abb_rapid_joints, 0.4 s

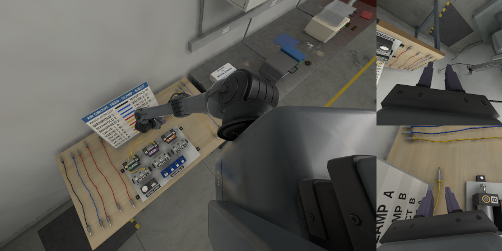R joints 27 25 -31 40 -61 -84 14, 372 -471 61, -38 -56 -73, -83 56 0, 31. L joints -48 27 -8 130 10 -38 7, 301 276 216, 68 -1 -73, 19 97 16, 31. Torso joints 736. Base. Head -87 67. Camera 163 -58 965, 2 -39 -92, -100 -5 0
T_ROB_R: MoveAbsJ [27.1,25.3,-31.1,39.7,-61.4,-84.3,13.8], vmax, fine, tool0;
T_ROB_R: g_MoveTo 30.7;
T_ROB_L: MoveAbsJ [-48.4,27.1,-7.8,130.0,10.1,-37.8,6.5], vmax, fine, tool0;
T_ROB_L: g_MoveTo 31.2;
Set_torso [736.3];
Set_base [0.0,0.0,0.0];
Set_head [-87.0,67.2];

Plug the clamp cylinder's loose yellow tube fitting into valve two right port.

T_ROB_R: MoveAbsJ [26.5,25.9,-31.3,40.2,-61.7,-84.7,14.2], vmax, fine, tool0;
Set_base [0.1,0.0,0.0];
